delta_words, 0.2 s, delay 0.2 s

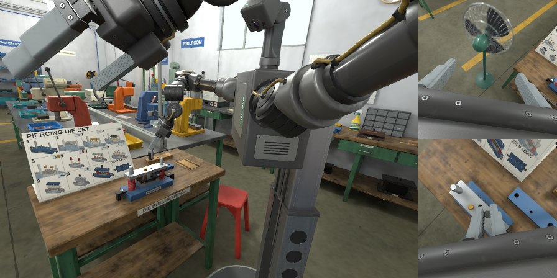R -256 330 905, -51 85 -12, -21 0 98, 13. L -168 6 255, -80 60 -3, 8 15 99, 110. Base. Camera 536, 2 29 96, 100 -6 0

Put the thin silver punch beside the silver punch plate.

R right 5 down 23 near 36 ccw 5 close 13 L right 0 B500500500
